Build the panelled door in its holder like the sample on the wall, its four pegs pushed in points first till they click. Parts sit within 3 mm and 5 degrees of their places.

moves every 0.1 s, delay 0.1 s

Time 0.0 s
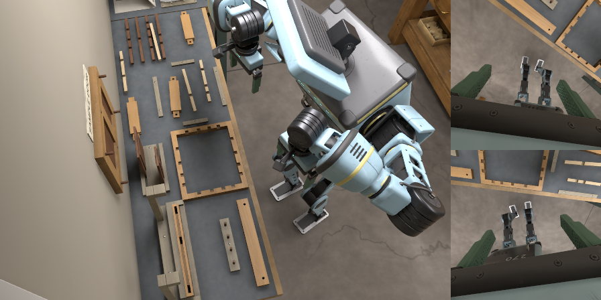C561 R514752454501600500447501585110e487720523 L545754376500600501446499584110e606722335

hold
R497504503500502499500 L496503503501498500500
R492509507500504497460 L491509508503495500460
R483518513499509495460 L482518516505490499460
R475527519499513493462 L473526524507484498462
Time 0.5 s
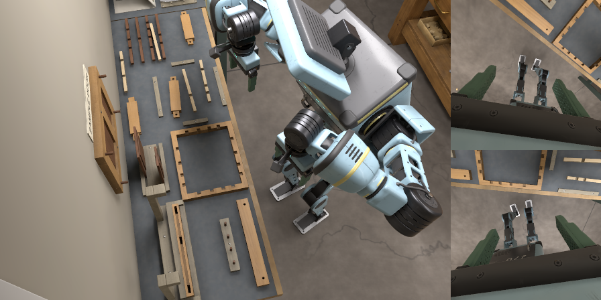C561 R510756457505600499453503588082e485724528 L541758379500600505440496580082e602723336

R470533523499516491500 L466532529509481498500e471506507
R468537525499518490500 L462535532510479498500e469508508
R468537525498518490500 L462535532511478499500e468511509
R468537526499518490500 L462535532511478499500e469514509
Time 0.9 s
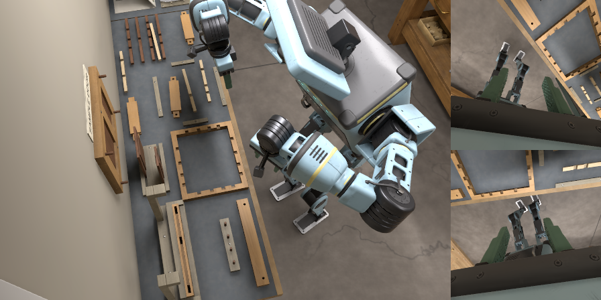C561 R496772467518598494478510597058e484739545 L525773393500598520418488556058e589727340

R467537526499519490500 L462536532511478499500e468515511
R466536525499518490500 L461535532510478499500
R466536525499518490500 L460535532511478499500
R467536525499518490500 L460535532511478499500
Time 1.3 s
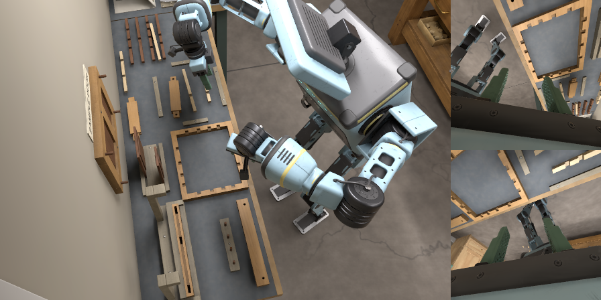C561 R482788478531594485508513599058e488752559 L508789407494594534404485524058e575734345

R467536524498519490500 L460535532511478499500e471520517
R466536524499519491500 L460535532511478499500e471519520
R465536525499518491500 L460534531511478499500
R466535524499518491500 L460533530510478499500
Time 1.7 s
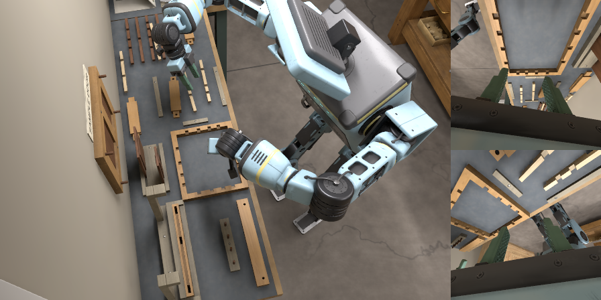C561 R466804489539588473537511592058e492759565 L491804421483588545402487489058e562744353

R466536524499518490500 L460535530510478499500
R465536524498518490500 L459534531511478499500
R466535523499518491500 L460533530511479499500
R468532522499517491500e491507489 L462531528510480499500
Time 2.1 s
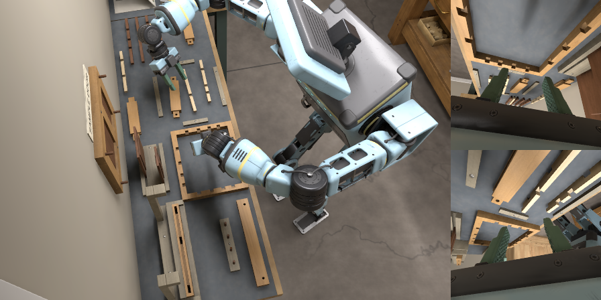C561 R451820500543581460563505578058e491764564 L473819434470581551410495456058e551756365

R474526518499514493500 L469526522508483500500
R481518512500509496500 L478518515505488500500
R490510506500505498500 L487508508503493500500
L495503503
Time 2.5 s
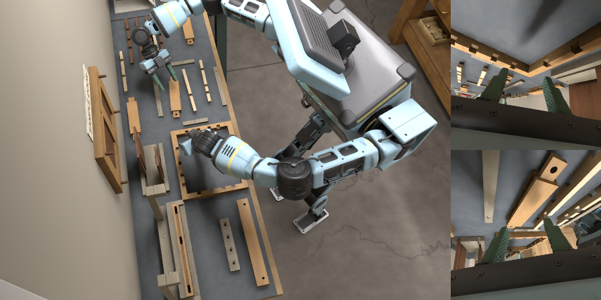C561 R442828506543577452574500567058e488766560 L463828442462577551420501440058e546763375

hold
hold
hold
B501500496
B504498485
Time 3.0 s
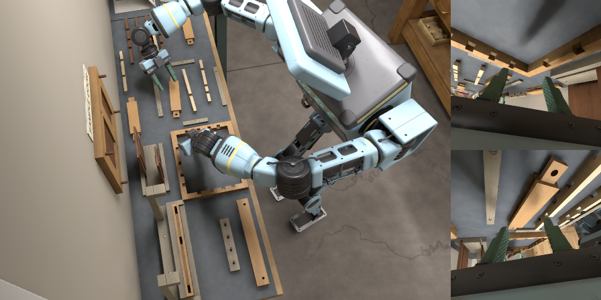C561 R442828506543577452574500567058e488766561 L463828442461577551420500440058e546763375

B508496471
B513495457
B516493445
B518492437
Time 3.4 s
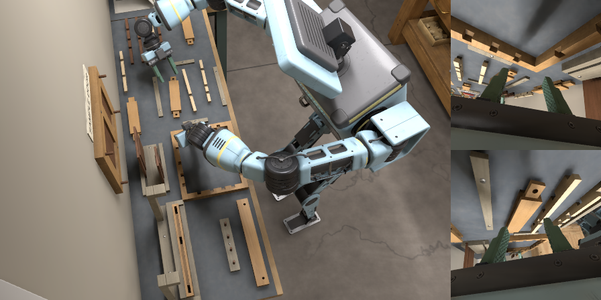C561 R443828522537577448581500559058e495766573 L457828456467577555415500448058e529763382

B519491432
B520491429
B520491429
B519492433
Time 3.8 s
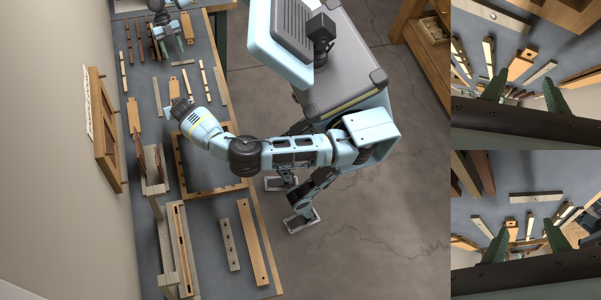C561 R448828554526577441591500541058e511766593 L448828486479577561405500467058e503763399

B517492440
B514493449
B510495461
B507497475
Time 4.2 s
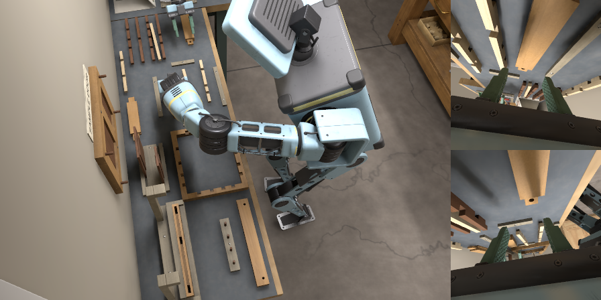C561 R457829579515577438597500524058e525766606 L446828512490577563401500484058e487763415

B503499489
hold
hold
hold
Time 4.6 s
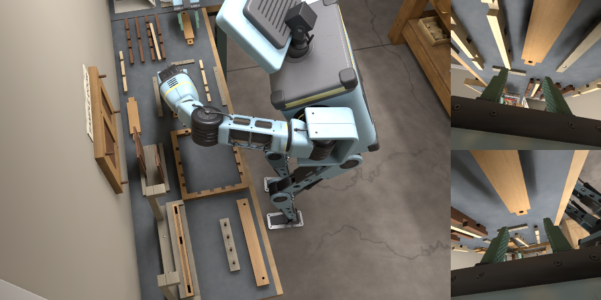C561 R460828583513577437598500521058e527766607 L446828517492577564401500487058e485763417

hold
hold
hold
R499504501 L499504500
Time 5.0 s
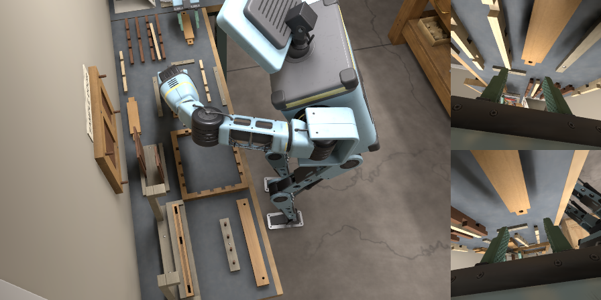C561 R460828583513577437598500521058e527766607 L446828517492577564401500487058e485763417

R497510501 L498510499
R496516501499501500500 L497517499
R496520502 L496521499501500501500
R497521502 L497522500
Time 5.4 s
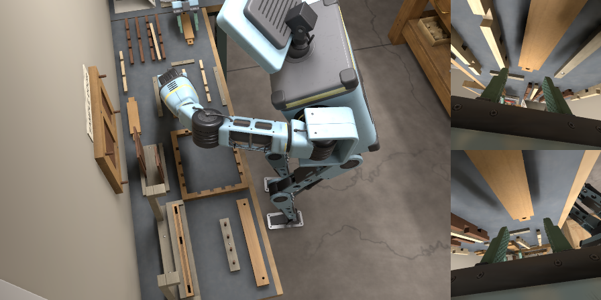C561 R458835583513576437598500520058e524769605 L445835516492576564401500487058e485768418

R499519501 L498519500
R500514500 L499514500
R500509500 L500509500
R500504500
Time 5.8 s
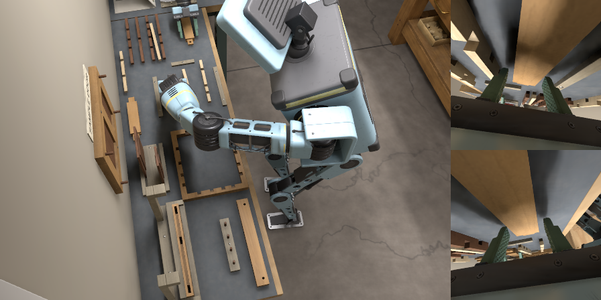C561 R458841583513576436598501520058e522772604 L444841516491576564401500487058e486773419

L500501500
R500500500 L500500500
hold
R500500500500500500460 L500500500500500500460
R500500500500500500460 L500500500500500500460
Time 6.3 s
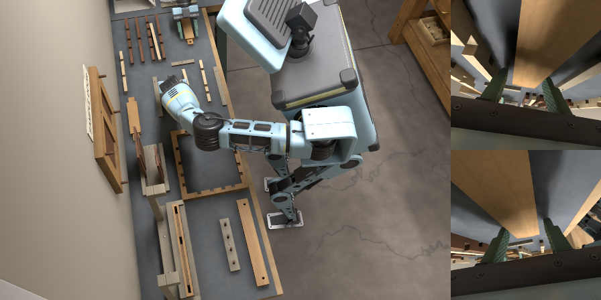C561 R458842583513576437598501520057e522772604 L444841516491576564401500487053e486773419

R500500500500500500460 L500500500500500500460
R500500500500500500460 L500500500500500500460
R500499500500500500490 L500499500
R500495500500500500490 L500494500
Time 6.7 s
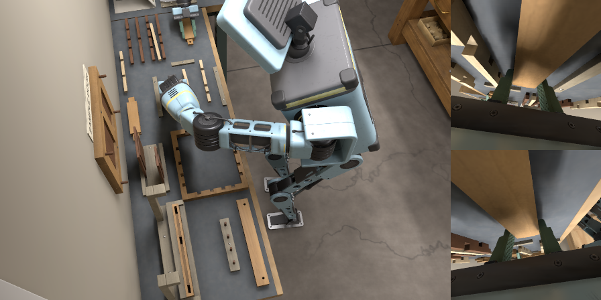C561 R458842583513576437598501520039e522772604 L444841516491576564401500487040e486773419

R500488500500500500490 L500486499
R500479498501500501500 L500477495499502501500
R500473494502498502500 L502472490497505503500
R499473484506495506500 L504473478493511508500
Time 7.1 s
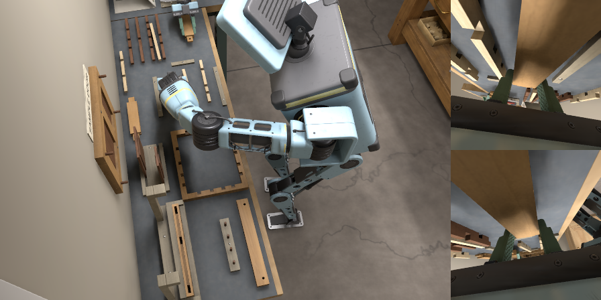C561 R458833582512577438598502521039e525768606 L445832514492577563400497491040e485766416

R498478473510492510500e513484507 L505478465489518512500
R497483462515490514500 L506482454486523516500
R496486454518487517500 L507485447485526519500e503465467
R496487451519486518500 L507486444484526521500e507462465
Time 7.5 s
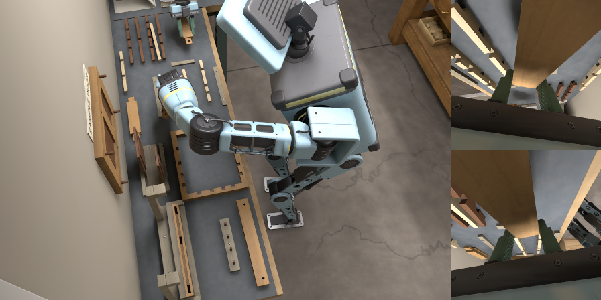C561 R457825567503590457591514538039e530763608 L447824496490586551407475525040e485753403

R495487449519486519500 L507486443483526522500
R495487449519486519500 L507486443483526522500
R494485450519485519500 L506484442483525522500
R493484450520485518500e468485481 L505484443484525522500
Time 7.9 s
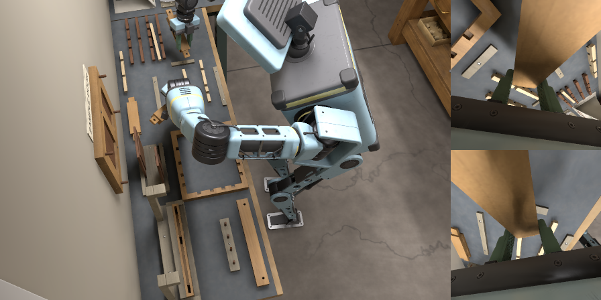C561 R455819544482597483574524562039e523758604 L450817471476591534437458565040e491737387

R493484449520486519500e461481473 L505484445484525523500e523470465
R493483448520486519500e458481465 L505484446484524524500e524482460
R494483449519486519500e457482458 L505484449484523524500e523500453
R494482448520486519500e457481450 L504485452482522524500e523507454
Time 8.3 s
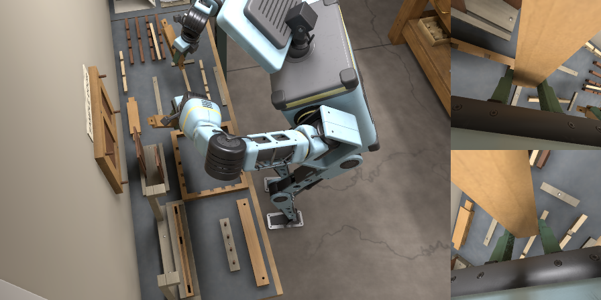C561 R452812521456590505552520583039e504750590 L453810447454585525481463591040e501731368

R493481447520486519500e459481443 L503484456482520525500e524511457
R494482449519486518500e465482439 L503486461482518525500e523518459
R495483453517487517500e473484442 L502487466483516523500e522518466
R496487465512491513500e483489454 L501490476487511517500e517512477
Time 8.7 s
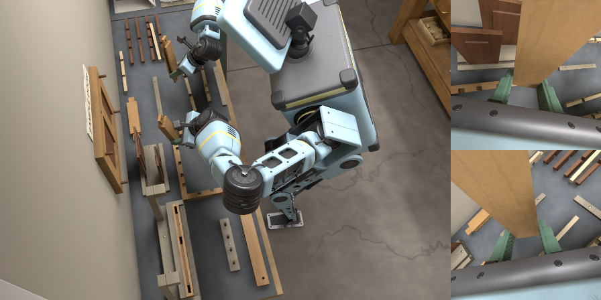C561 R450805499431571517529506595039e489742564 L454803429431570520517489598040e511737350

R497491476508494508500 L501494485491507511500e512510484
R499496490504497503500 L500497494495504505500e506507491
R500499498 L500498499499501502500e502503497
hold
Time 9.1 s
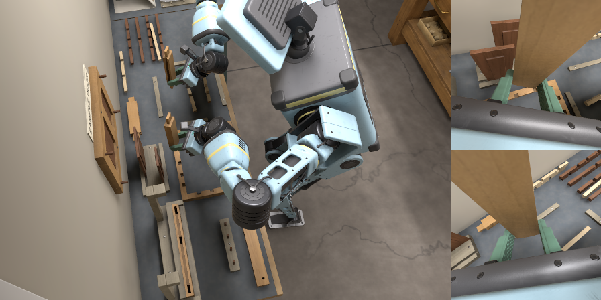C561 R449802493425564518524500597039e486740556 L454801425425564519524500597040e515740346

R500501500500500500500 L500501500
hold
B500503503
B500507507
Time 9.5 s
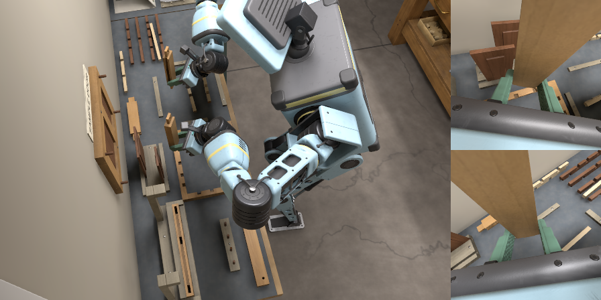C561 R449802492425564518523500597039e486740555 L454802425425564518524500597040e515740345

B500512512
B500516517
B501521522
B501525526
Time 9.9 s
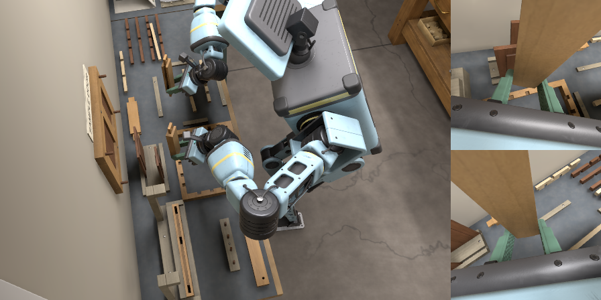C561 R448802479425564514518500598039e482740543 L457802411425564515519500598040e521740335

B500528530
B500531533
R501499500 B500533535
B500534536
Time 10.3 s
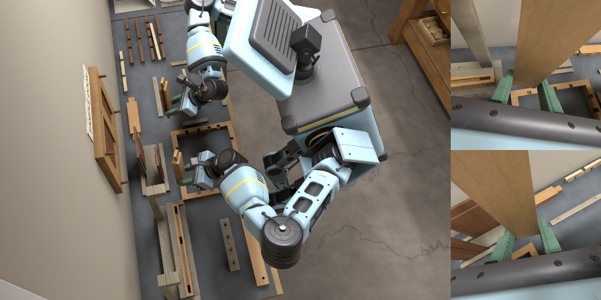C561 R449802452424564506509500600039e476740520 L464802386423564507509500600040e536740316

B501536538
B501537539
B500536538
B500536537
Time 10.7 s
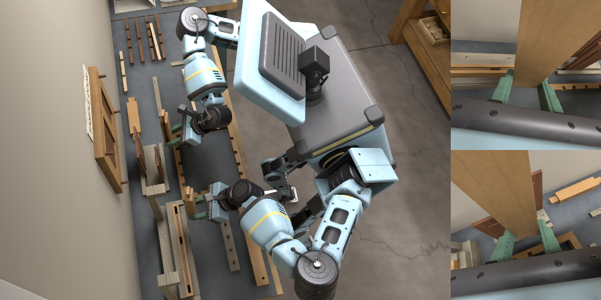C561 R452803420423564497497500600039e472740491 L475802356423564498497500600040e555740296

R501499501 B500534536
B500531534
B500529531
B501526527
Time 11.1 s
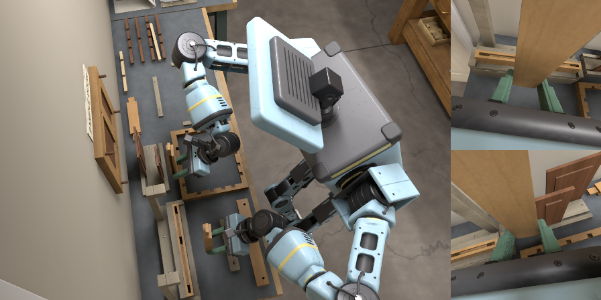C561 R459802393424564490486500599039e471740465 L488802332424564490487500599040e574740280

B501522524
B500518519
B500514515
B500509510
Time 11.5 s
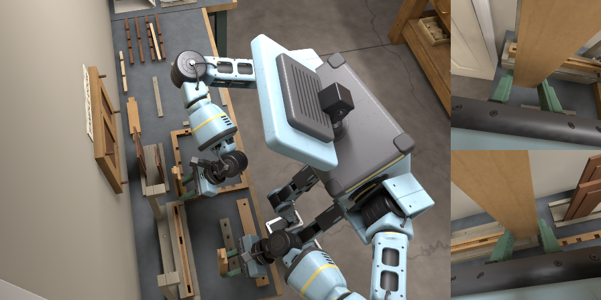C561 R464802377425564485480500598039e471740450 L497802318424564486481500598040e586740272

B500504505
hold
hold
hold
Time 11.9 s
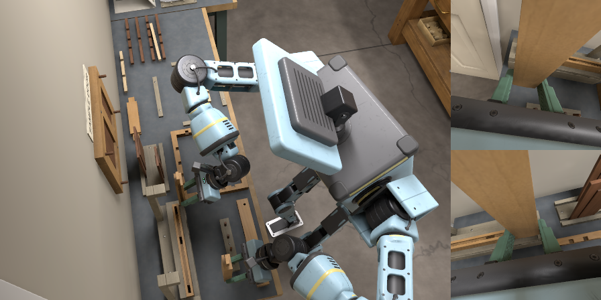C561 R465802375425564484479500598039e471740448 L499802316425564485480500598040e588740271

hold
R499502498 L493501497
R498505498 L484503494
R496509497500499501500 L472506491
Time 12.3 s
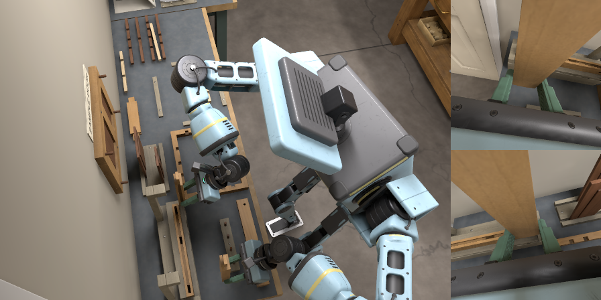C561 R465803375425564484480500598039e471741448 L495802315425564485480500598040e586740271

R494511495 L462507487499499500500
R492511495500499500500 L458507485499499501500e475502509
R491510496500498499500 L460507486e476502510
R492507498 L469506489
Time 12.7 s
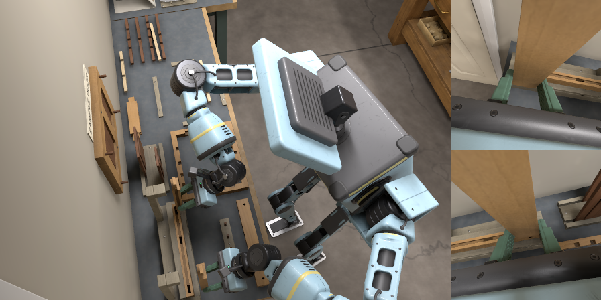C561 R461808373425564483477500597039e471744447 L478806309425564484479500598040e575741275

R494504499 L480504493
L491501496
R500500499 L498500499
hold
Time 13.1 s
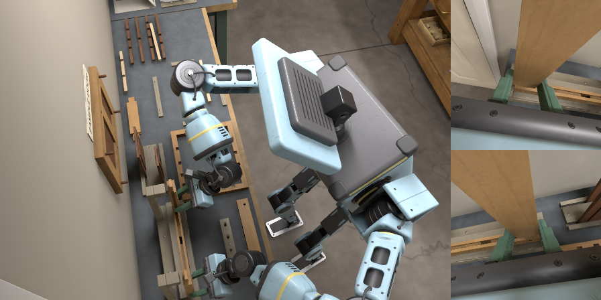C561 R460809372425564482477500597039e470745448 L473807307424563484479500598040e572742276

hold
hold
R499501500 L499501501500499500500
L498503501
R498502500 L497505501
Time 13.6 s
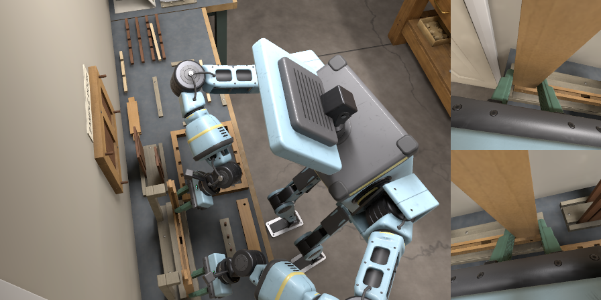C561 R459810372425564482477500597039e470745447 L472808307425564483478500598040e571743276

R497502500 L497505501
R498502500500499500500 L497504501
R499503500 L498504501500500499500
R499504500 L499505501
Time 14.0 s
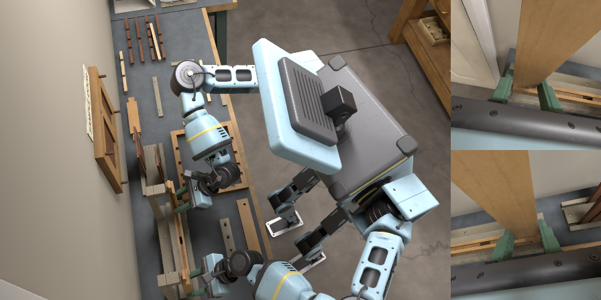C561 R459811372426564482476500597039e470746448 L471810308425564483478500598040e570744277

R499505500 L500505500
R500505500 L500505500
R500507500 L500506500
R500505500e500501498 L500505500
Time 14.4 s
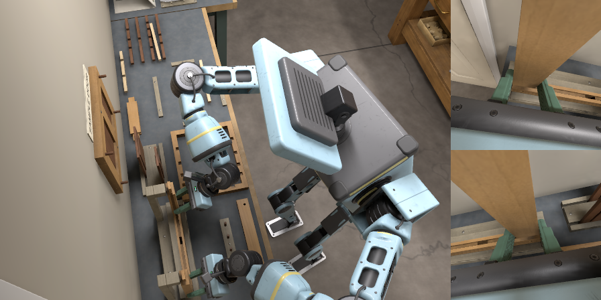C561 R458813372426564482476500597039e470748448 L471812308425564483478501598040e569746277

Re501497498
hold
hold
hold
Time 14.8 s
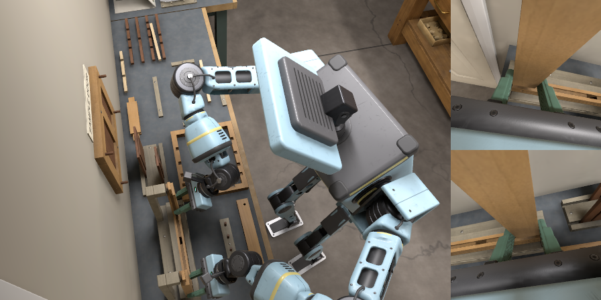C561 R458814372426564482476500597039e470747447 L471813308425564483478500598040e569746277

R500502499 L500502500
R500504499 L500504500
R500507500 L500507500
R500509500 L500509500
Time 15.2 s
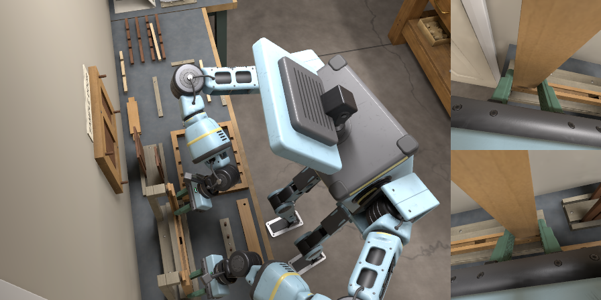C561 R458816372426564482476500597039e470748447 L471815308425564483478501598040e568747277

R500509500 L500508500
R500507500500500500518 L499506500500500500518
L500503500
hold
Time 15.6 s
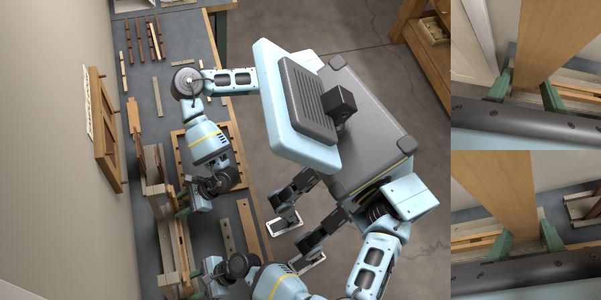C561 R458819372426564482476500597057e469750446 L471818308425564483478501598058e568749277

hold
R501500500
R505498501 L502499501
R511495503500500499500 L505498501
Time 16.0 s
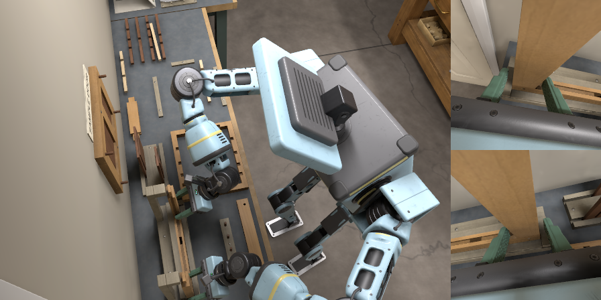C561 R459818372426564482476500597057e470750446 L471817308425564483478501598058e568749277

R517492508499501498500 L508496502
R519492515498503496500e500493508 L511495502
R513495529497507489500e498495527 L513495503
R505500542496511483500e496499550 L514494503
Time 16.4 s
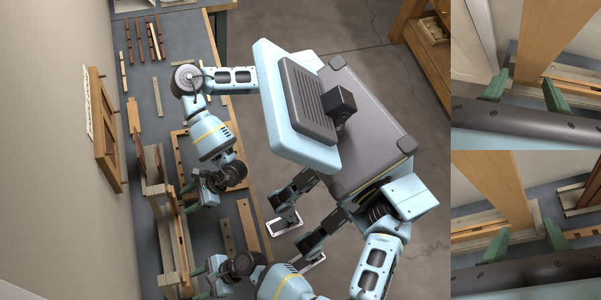C561 R466815379430570484481505598057e469748452 L476816309425564483478500598058e571748275

R496505553494514477500e500503569 L513492504500501501500
R491508559494515474500e507507580 L513491503500501501486
R488508560494517472500e515510581 L512488503500502501500
R486507558494517473500e522511574 L511482503500504501500
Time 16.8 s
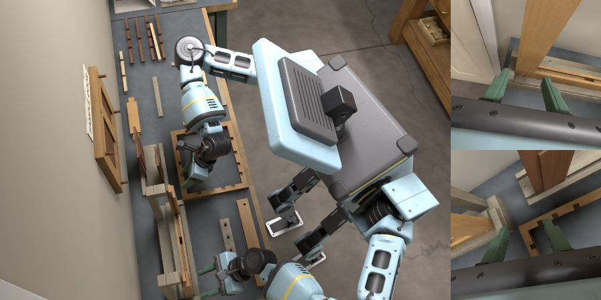C561 R463818404458590489508516598057e472751484 L481811310424563484480500598044e577746273

R483508558493518473500 L510479502500506502500
R482509556492519473500 L510478502500506502500
R479508552490519474500 L509477503500506502500
R475508550489520476500 L509476503500507503500
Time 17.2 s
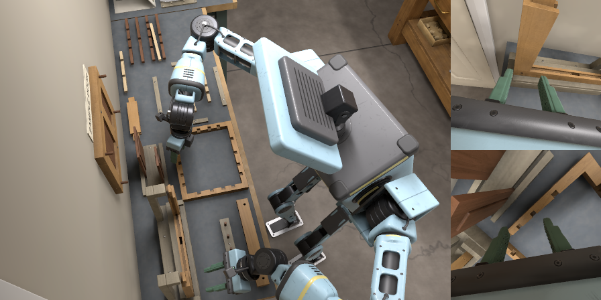C561 R454821428493598484542518589057e485758510 L486801311421561491489500599044e585742271

R470508547487521477500 L509476503500507503500e522497495
R467508542486522478500 L509476503500506503500e522498495
R461507537485523481500 L508477502500506502500e519498497
R455507533484525484500 L508476502500506502500e521498496
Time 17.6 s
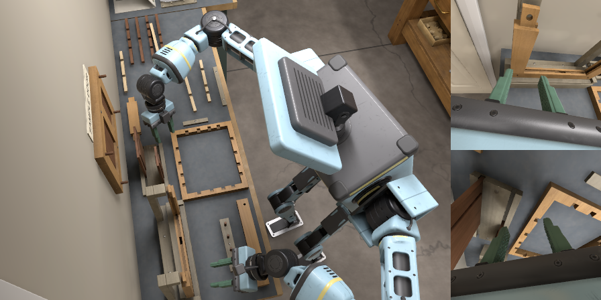C561 R439824447516591461574515565057e490763517 L490791313418557499499500600044e595740269

R451508529485526487500 L509476503500506503500e522502495
R449509524487526490500 L510476503500507503500
R455512517490522493500 L509478502500506502500
R465515512494517496500 L508479502501505502500
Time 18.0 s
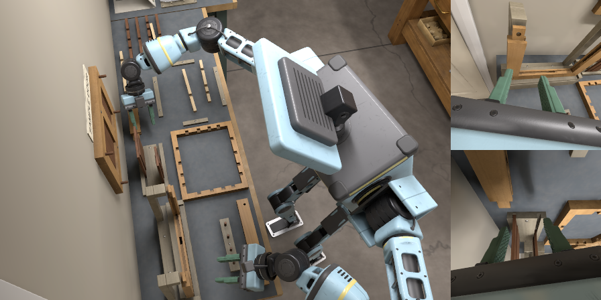C561 R418829458511578438594511531057e485767511 L494780314416554507508500600044e603740268

R479515506497510498500 L506485502500504502500e512504498
R491512501499505499500e495503492 L504489501500503502500e507507498
R498507499 Le503504499
R499501500
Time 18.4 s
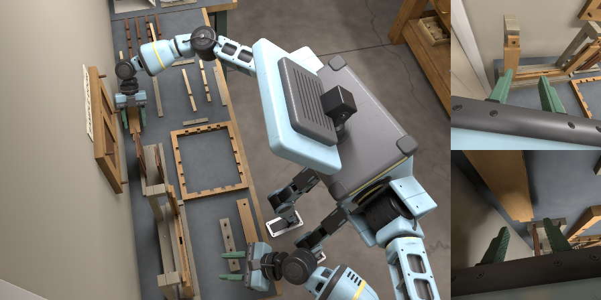C561 R412833460507576435597510521057e482769507 L496775314415552511513500599044e607741267

L500500501
hold
hold
hold
R499503500
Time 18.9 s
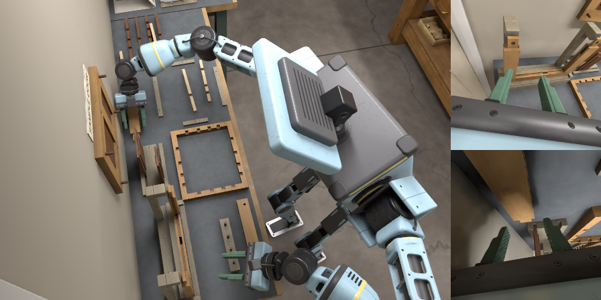C561 R412833460507576435597510521057e482769507 L496775314415552511513500599044e607741267

R497507500
R497512500
R497515500
R498513501500501501500
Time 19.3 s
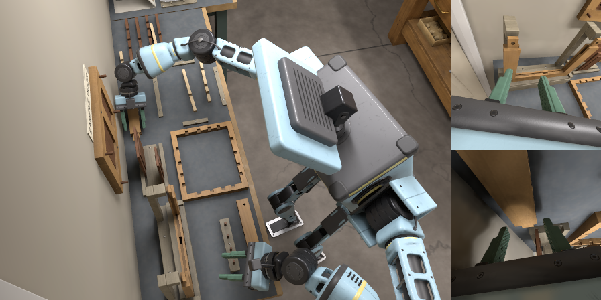C561 R411838460507576435597510521057e481772504 L496775314415552511513500599044e607741267

R500509500
R501505501 L500500500
R500502500
hold
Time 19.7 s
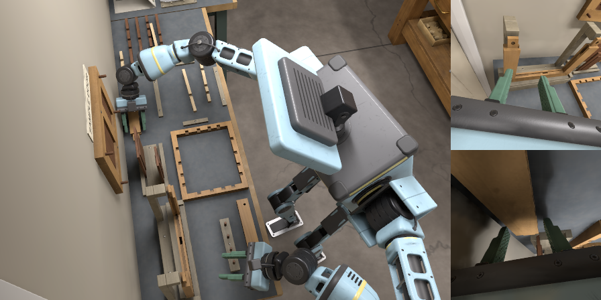C561 R411841460506576435597510521057e481773504 L496775314415552511513500599044e607741267

hold
R500500500500500500460
R500500500500500500460
R500500500500500500460
R500500500500500500490
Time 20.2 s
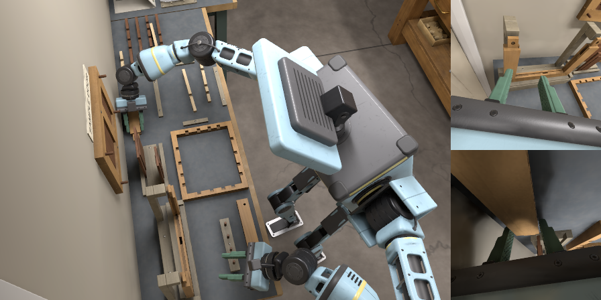C561 R411840460505576435597511520039e481773504 L496775314415552511513500599044e607741267

R500500500500500500490
R500495500500500500490
R501488500500499500490
R504477498501498501500
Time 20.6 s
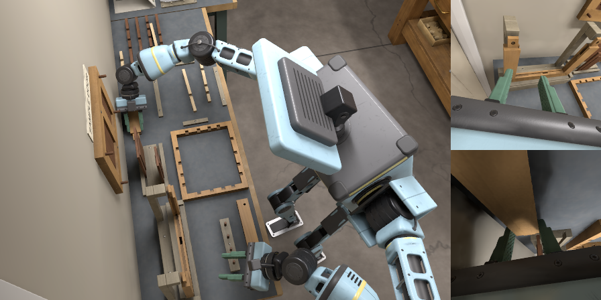C561 R411839460506576435597510521039e481772504 L496775314415552511513500599044e607741267

R510471495503497502500
R520474490506493505500
R530481485508488507500
R538485479511485509500
